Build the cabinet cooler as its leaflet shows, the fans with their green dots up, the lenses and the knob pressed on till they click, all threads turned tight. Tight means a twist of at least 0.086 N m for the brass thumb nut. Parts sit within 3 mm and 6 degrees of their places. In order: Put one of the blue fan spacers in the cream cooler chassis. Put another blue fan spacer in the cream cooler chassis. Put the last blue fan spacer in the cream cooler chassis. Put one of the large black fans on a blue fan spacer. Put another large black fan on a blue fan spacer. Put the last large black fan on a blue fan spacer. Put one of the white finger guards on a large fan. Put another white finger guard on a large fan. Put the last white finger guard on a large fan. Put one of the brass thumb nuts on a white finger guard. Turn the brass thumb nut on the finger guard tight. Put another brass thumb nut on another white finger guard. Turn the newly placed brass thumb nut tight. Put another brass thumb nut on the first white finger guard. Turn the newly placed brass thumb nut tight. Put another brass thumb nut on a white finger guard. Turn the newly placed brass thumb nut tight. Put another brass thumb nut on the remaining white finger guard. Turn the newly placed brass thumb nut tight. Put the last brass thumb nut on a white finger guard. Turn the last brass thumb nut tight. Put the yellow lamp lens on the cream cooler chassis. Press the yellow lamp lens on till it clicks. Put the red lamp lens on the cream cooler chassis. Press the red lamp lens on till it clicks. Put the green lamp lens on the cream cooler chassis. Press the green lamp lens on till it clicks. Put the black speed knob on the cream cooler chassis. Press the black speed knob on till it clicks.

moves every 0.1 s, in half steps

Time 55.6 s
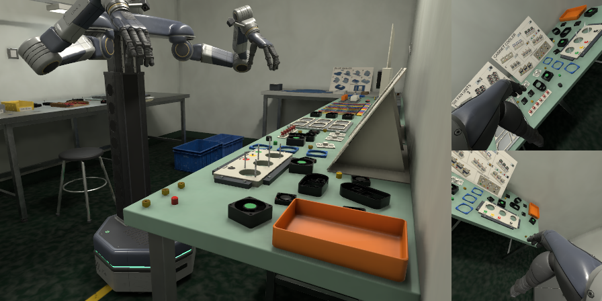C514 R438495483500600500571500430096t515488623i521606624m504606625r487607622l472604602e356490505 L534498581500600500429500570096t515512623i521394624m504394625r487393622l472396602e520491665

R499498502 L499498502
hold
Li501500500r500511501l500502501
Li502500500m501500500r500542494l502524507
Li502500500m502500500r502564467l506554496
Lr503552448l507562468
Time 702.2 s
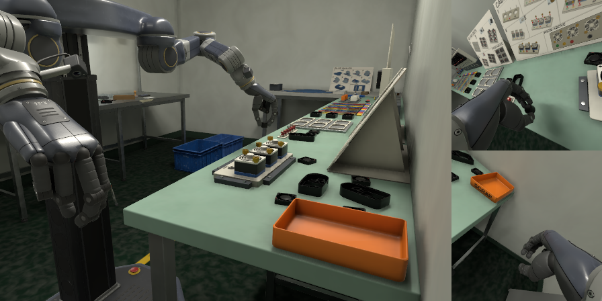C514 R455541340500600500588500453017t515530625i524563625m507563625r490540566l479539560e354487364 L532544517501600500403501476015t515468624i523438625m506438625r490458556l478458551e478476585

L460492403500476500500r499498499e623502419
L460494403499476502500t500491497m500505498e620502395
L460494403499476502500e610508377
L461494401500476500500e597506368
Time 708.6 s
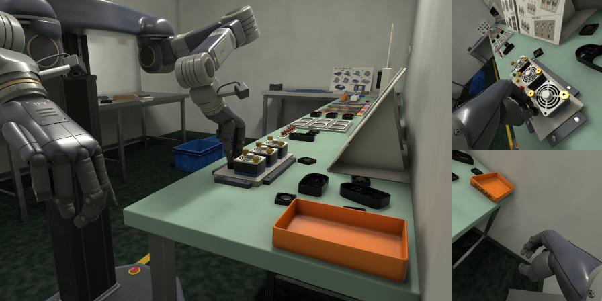C514 R455541340500600500588500453017t515530625i524563625m507563625r490540566l479539560e354487364 L504552443500600499440499420000t515460624i524447625m506449626r490460566l479461560e509471487

L499510502t500492498i499503499m500504498r500500499l500500499
L499512502t502481492i498508496m499509495r500500497l500500497
L498516503t503470485i496514493m499514492
L499518504t504469483i497514493m498514491r500500497
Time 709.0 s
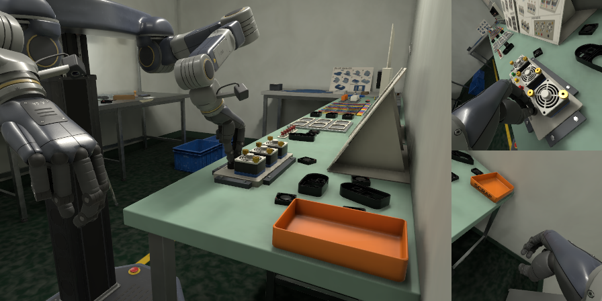C514 R454541340500600500588500453017t515530625i524563625m507563625r490540566l479539560e354487364 L504553442501600499440500420000t515456624i523449625m505452624r490460564l479461558e509472487

L499522504m499513492r500500497l501499497
L498524503t504472485
L501526503i494510495r500500497
L502526504m498512493r500499497l500500498
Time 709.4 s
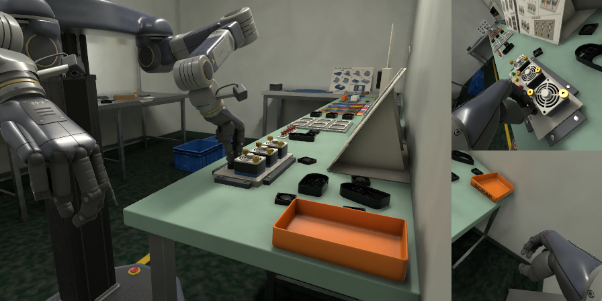C514 R454540340500600500588500453017t515530625i524563625m507563625r490540566l479539560e354487364 L503553442501600499440500420000t516454623i526452624m506452623r490460561l479460555e509473487

Ll500500498
Li496512495r500499497l500500498
Ll500499498
L498524506t504474486
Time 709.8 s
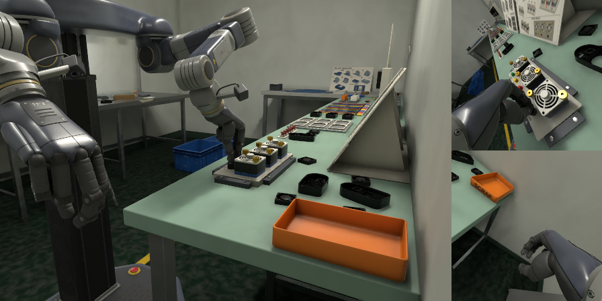C514 R454541340500600500588500453017t515530625i524563625m507563625r490540566l479539560e354487364 L504553442501600499440500420000t514454623i522451624m506452623r490459558l478460552e509472487

L496512507t503483491i499506496m499505496r500500501l500500501e497502493
L496498507t502496498i501500499m500499499l500501503e497492498
L497496505t501515502i502487502m500488501r500500505l501502507
Lt500520502i501486501m501484502r500501505
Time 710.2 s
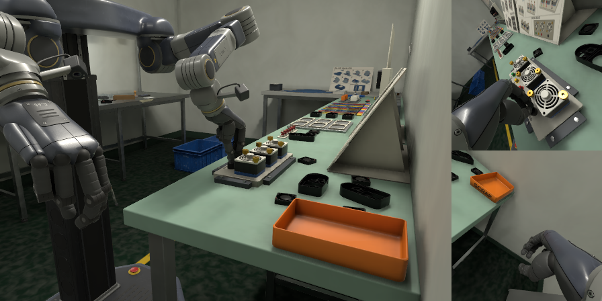C514 R455541339500600500588500453017t515530625i524563625m507563625r490540566l479539560e354487364 L504553443500600499440499420000t515455622i523447625m506449623r490459559l478460555e509471487

L498496503i501487501m501484502
L498498503i500492500m500490501r500500502l500500502
Lr500500502
Lr500500502
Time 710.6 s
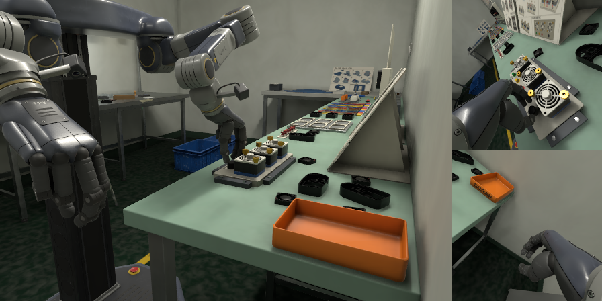C514 R455540340500600500588500453017t515530625i524563625m507563625r490540566l479539560e354487364 L504553443500600499440499420025t515473624i523433626m506433625r490460564l479461559e509471487

Lr500500502
hold
L499506502
L497514501
L497518501
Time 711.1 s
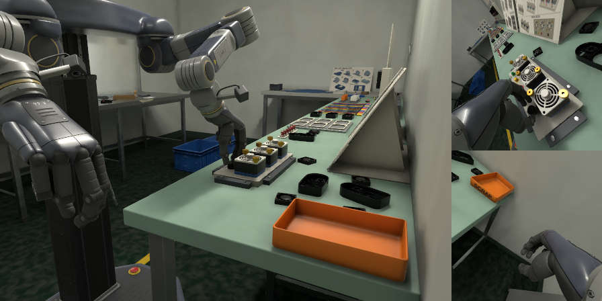C514 R455540340500600500588500453017t515530625i524563625m507563625r490540566l479539560e354487364 L503554443500600499440499420026t515474624i523433626m506433625r490460566l479461560e509472487

L499516502
L499508502
L499502502
hold
Lt500496500i500505500m500504500
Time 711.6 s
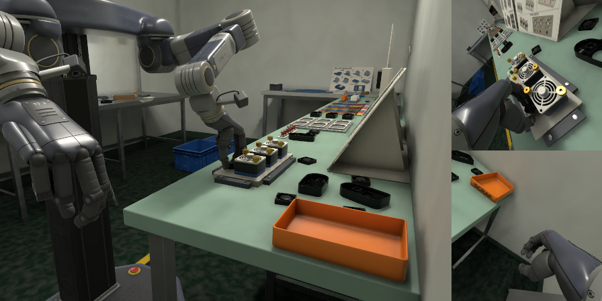C514 R455541340500600500588500453017t515530625i524563625m507563625r490540566l479539560e354487364 L503557442500600499440499420026t515474624i523433626m506433625r490460566l479461560e509474486

Lt500495500m500505500
Lt500495500i500506500
Lt500496500i500506500m500505500
Lt500496500i500501500m501500500
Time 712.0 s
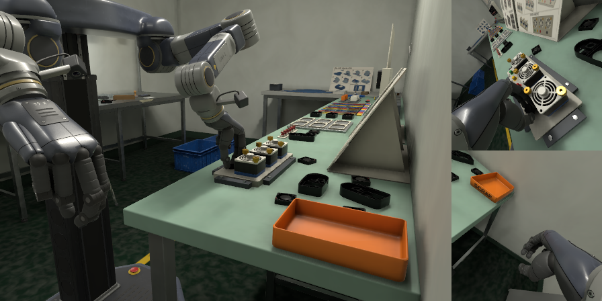C514 R455541340500600500588500453017t515530625i524563625m507563625r490540566l479539560e354487364 L503557442500600499440499420017t515469624i524438626m506437626r490460566l479461560e509474486

Lt500498499i500503499m500501499
Lt501494498i499504498m500502498r500500499l500500499
Lt501491497i499507498m500505498r500500497l501500497
Lt501490497i499507498m500506498
L499496502i499507498r500500497
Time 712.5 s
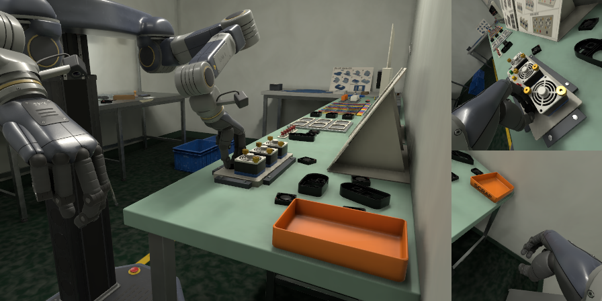C514 R455541340500600500588500453017t515530625i524563625m507563625r490540566l479539560e354487364 L503557442500600499440499420015t515468624i524438626m506438625r490460564l479461558e509474486

L499492502t501490497r500500497l501499497
Lt501491498m500504499
Lt501490497m499505498r500500497
Lr500499497l500500498
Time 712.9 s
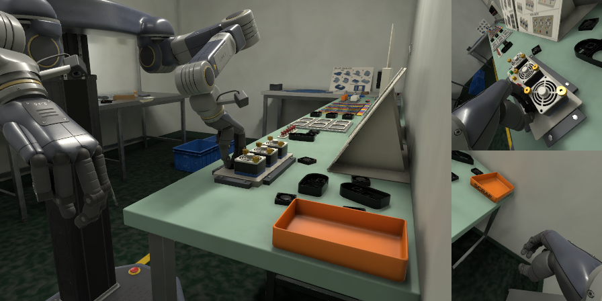C514 R455541340500600500588500453017t515530625i524563625m507563625r490540566l479539560e354487364 L503556442500600499440499420015t515468624i524438626m506438625r490460560l479460554e509474486

Ll500500498
Lt501493498i499505498m500504498
Lt500498500i500502500m500501500r500500501l500500501
Lt500501500i500499500m500499500
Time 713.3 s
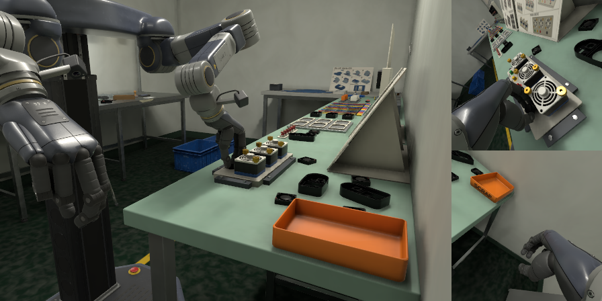C514 R455541340500600500588500453017t515530625i524563625m507563625r490540566l479539560e354487364 L503556442500600499440499420016t515468624i524438626m506437626r491459559l479460553e509474486

Lt500502500i500498500m500498500
Lt500503500i500497500m500497500
Lt500504500i500497500m500497500
Lt500502500
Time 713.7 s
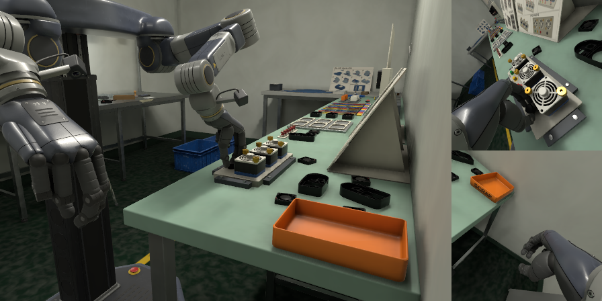C514 R455541340500600500588500453017t515530625i524563625m507563625r490540566l479539560e354487364 L503556442500600499440499420022t515472624i524434626m506434626r491459559l479460554e509473486

Lt500502500i500498500r500500502l500500502
Lr500501504l500500503
Lr500500504l500500503
L499496504r499500504
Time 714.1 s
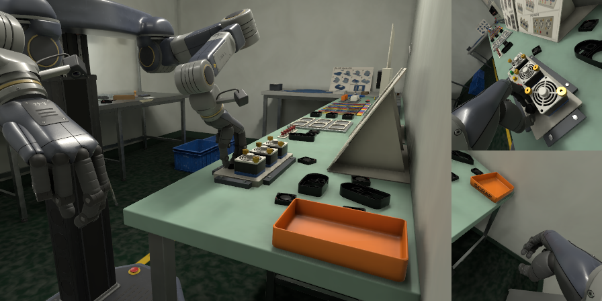C514 R455541340500600500588500453017t515530625i524563625m507563625r490540566l479539560e354487364 L503556442500600499440499420025t515473624i524433626m506433626r491460563l479460557e509473486

L499474504i499500499l500500502
L499454502r500500502e494470505
L499466502e488466499
Lm501500500r500500501e484468492
